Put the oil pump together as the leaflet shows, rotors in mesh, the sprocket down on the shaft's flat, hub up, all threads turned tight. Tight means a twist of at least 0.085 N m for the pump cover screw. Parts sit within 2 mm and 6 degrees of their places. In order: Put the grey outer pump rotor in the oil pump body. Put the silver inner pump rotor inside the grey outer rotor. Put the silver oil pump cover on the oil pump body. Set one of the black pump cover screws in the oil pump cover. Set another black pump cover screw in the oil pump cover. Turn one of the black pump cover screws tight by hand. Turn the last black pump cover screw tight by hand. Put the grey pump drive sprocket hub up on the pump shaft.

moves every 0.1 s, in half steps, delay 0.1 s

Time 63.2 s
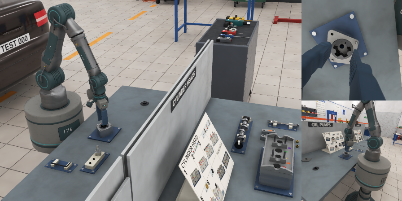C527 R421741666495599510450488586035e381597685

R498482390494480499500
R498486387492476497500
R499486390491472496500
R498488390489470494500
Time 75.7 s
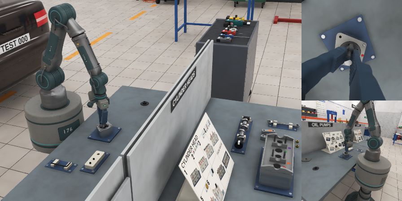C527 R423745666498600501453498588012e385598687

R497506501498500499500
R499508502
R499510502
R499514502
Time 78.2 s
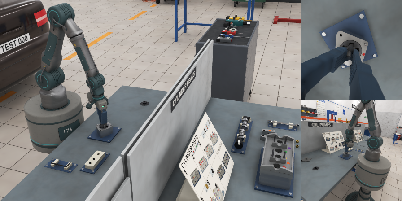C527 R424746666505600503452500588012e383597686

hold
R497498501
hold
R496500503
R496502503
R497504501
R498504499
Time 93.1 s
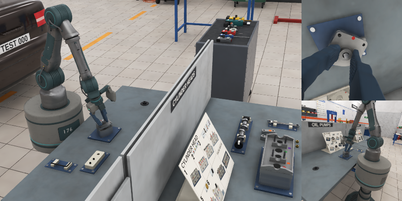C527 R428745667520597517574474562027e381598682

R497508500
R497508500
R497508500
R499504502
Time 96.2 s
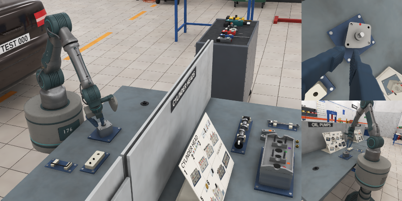C527 R425737646502589546595483527017e385608660

R493506453528522512500
R493506452528522510500
R495504453529524509500
R495504452529524508500
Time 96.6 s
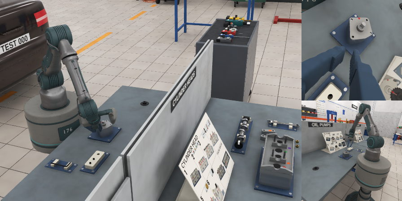C527 R424739636504577564599488508017e386619645

R495504453529522506500
R496504453530524503500
R498504454530524501500
R498504452530524502500
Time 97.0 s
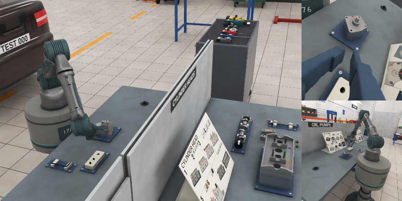C527 R423739626512564576599492490017e385629634

R499504452528524500500
R498504452528524499500
R499504451530526497500
R499504451530526495500
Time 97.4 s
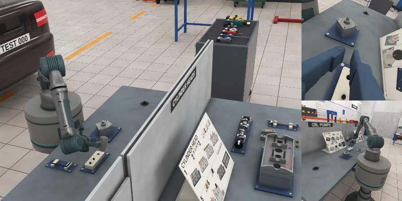C527 R423741613528544585595497470017e379648620

R500504452527526493500
R501504452528526493500
R501508451527526491500
R500512451527526491500
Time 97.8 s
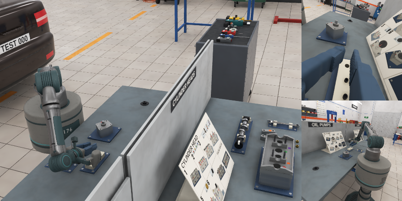C527 R422742602546524586588502452017e373663612

R500520457525524490500
R500526465520522491500
R501528479511514493500
R501524496505506497500
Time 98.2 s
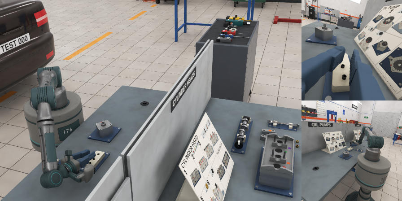C527 R422747592560507579579506439017e368678607

R501514504
hold
hold
hold
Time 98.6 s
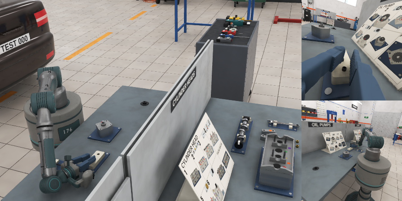C527 R422750592562505579578506438017e368680607

hold
hold
R502496504
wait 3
R500498504
R498502504
R498506504
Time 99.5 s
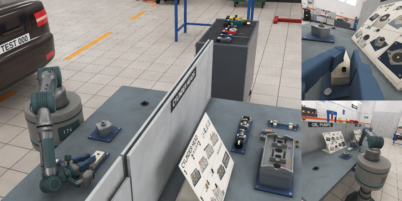C527 R423750592561505579578506438017e368680607

R496508504
R496506506
R498504506500498502500
R498504504
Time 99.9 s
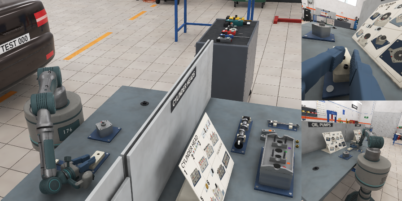C527 R422752593561505579579506438017e368681607

R498502504
R498502504
R500502504
R500502504
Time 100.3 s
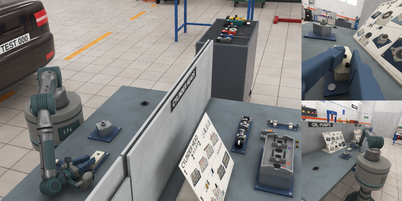C527 R421753593561505579579506439017e368682607

R500498504
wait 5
R500498504500500500492
R500498504500500500492
R500498502500500500484
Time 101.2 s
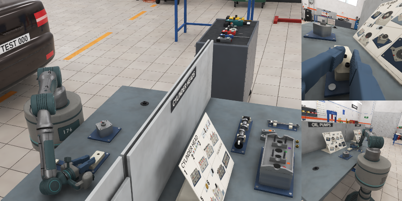C527 R421753593561505579579507439016e368682607

hold
hold
hold
hold
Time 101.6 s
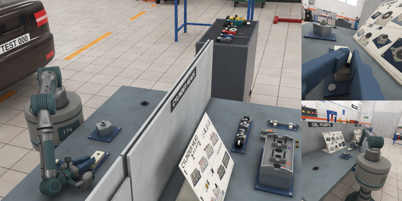C527 R421753593561505579579507439007e368682607

hold
R500488502
R500478504
R500466506
R500460514498500500500
R502454540
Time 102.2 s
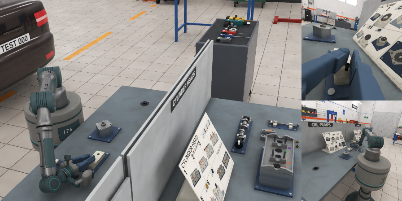C527 R421748593561505579579506439007e368676608

R505454570498500498500
R508460595
R507468607498498496500
R508474610497498496500
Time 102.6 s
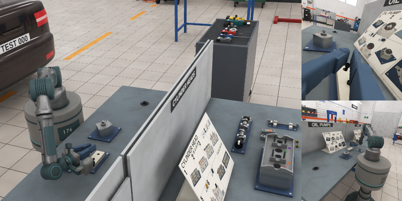C527 R423740609562505578578505438007e370657613

R508476609495498495500
R507478612494498494500
R507478612494498494500
R506478612496500496500
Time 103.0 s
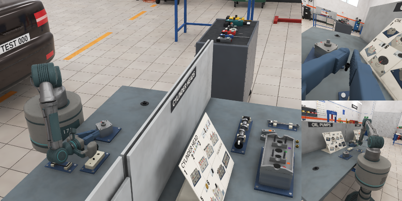C527 R424735633562505578578499438007e373644620

R505482608496500497500
R507494597497498497500
R506506581
R503518552
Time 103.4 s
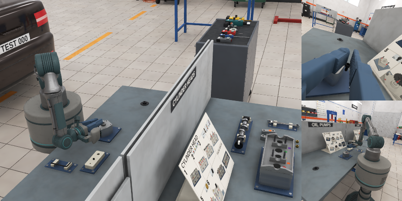C527 R426733652562506578578496438007e377638624

R500526524
R499526508
R500520502
R500510502
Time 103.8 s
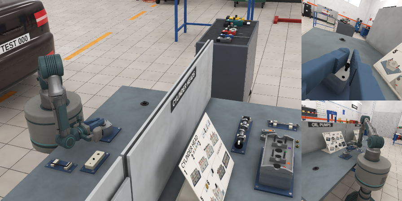C527 R426739659562505578579496438007e380643623

hold
hold
hold
R500500502
R500502502
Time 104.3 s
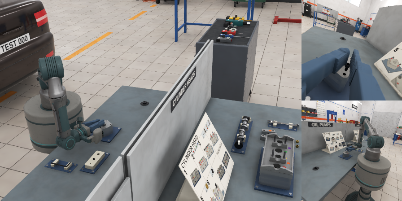C527 R426740658562506578579496438007e380643622

R500506502500500502500
R498506502500500504500
R498506502
R501506502
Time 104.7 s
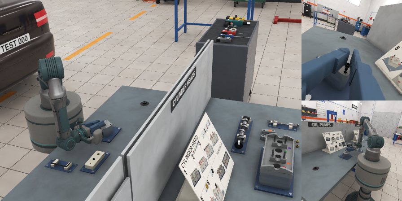C527 R426741658562507578579497438007e380644622

R501506502
R501506502
R499508503
R499508503
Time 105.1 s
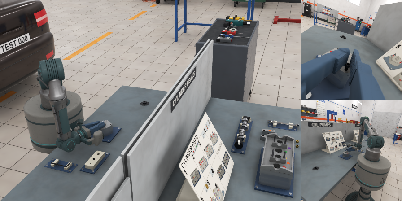C527 R426743658562507579579497438007e380646621

hold
R499500504
hold
hold
R501498502
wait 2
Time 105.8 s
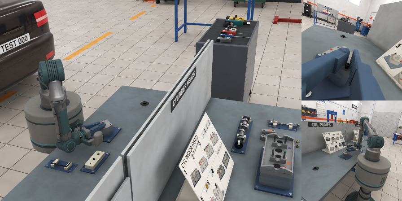C527 R426744658562507579579497438007e380646621

hold
R499498503500500500510
R499498503500500500509
hold
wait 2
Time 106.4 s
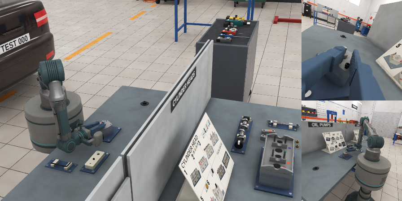C527 R426744658562506578579497438016e380646621

R501500504
hold
hold
hold
R499486503
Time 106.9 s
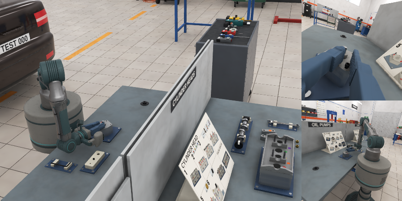C527 R426744658562506579579497438016e381647621

R499472498
R498464484
R500466464501500502500
R499480434
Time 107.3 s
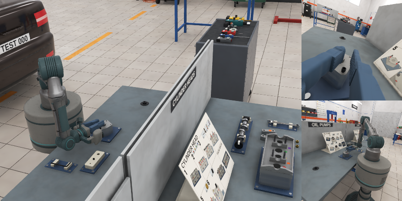C527 R426738654562507579579498438016e378641623

R499494408502500504500
R497506395505502504500
R498510395505502504500
R497512395504500504500
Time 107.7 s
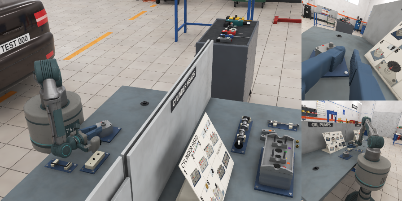C527 R426738632562507579579502438016e374648618

R499514396504500505500
R498518397
R498520401504502501500
R498528417
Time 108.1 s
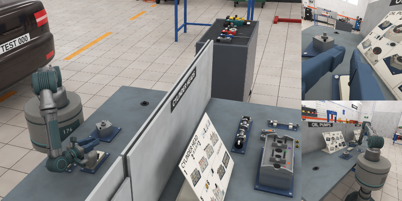C527 R425742609561506579579505439016e371661612

R500536437502502502500
R501536468
R503528492
R502514502
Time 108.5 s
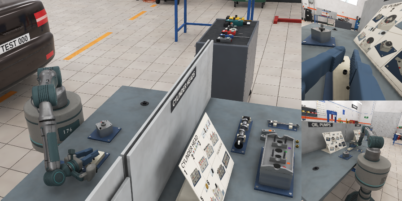C527 R425749600561506579579507439016e371672609

hold
hold
R500500504
hold
hold
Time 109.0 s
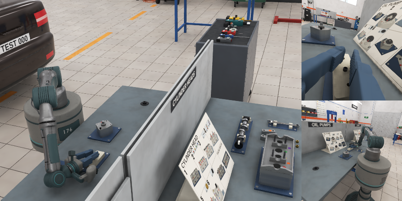C527 R425750600561506579579507439016e371674609

hold
R500502502
R500506504500500498500
R498508504
R498506504
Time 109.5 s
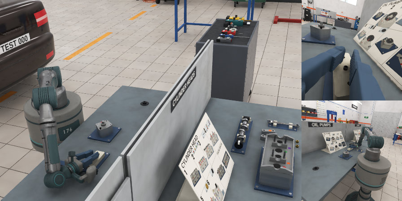C527 R425751601561505579579506439016e371675608

R498504504
R500502504
R498502504
R498502504
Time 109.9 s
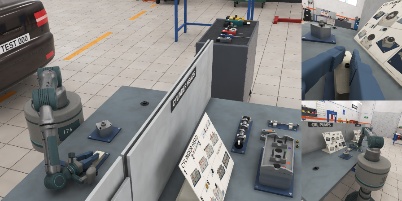C527 R425753601561505579579506439016e370676608

R500504504
R500498504
hold
R500496502
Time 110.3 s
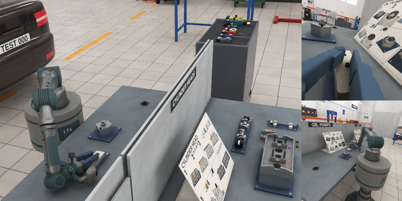C527 R424753601561506579579506439016e370676608

hold
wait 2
R500498504500500500484
hold
hold
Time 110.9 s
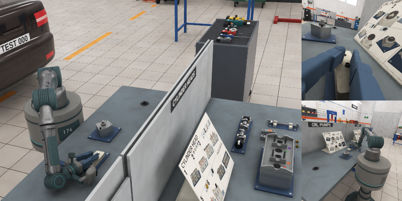C527 R424753601561505579579506439014e370676608

hold
hold
hold
hold
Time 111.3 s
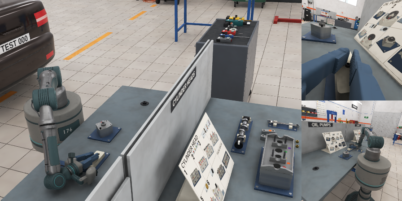C527 R424753601561505579579506439007e370676608

hold
R500486502
R500476504
R500468504
R500466506498496500500
